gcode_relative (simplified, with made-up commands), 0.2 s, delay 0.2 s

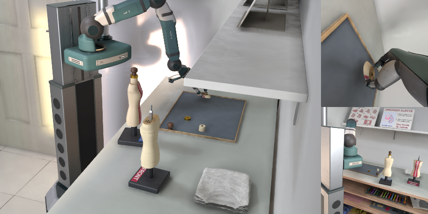R 421 460 45, 64 5 -76, -7 100 1, 21, tips 15 22 124, 15 71 125, 6 44 67. Base. Camera 1542 -1178 861, -60 68 -42, 74 67 3

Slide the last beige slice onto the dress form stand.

G91 G1 X8.9 Y-19.0 Z27.2 A0.1 B0.0 C-1.7 S5.6
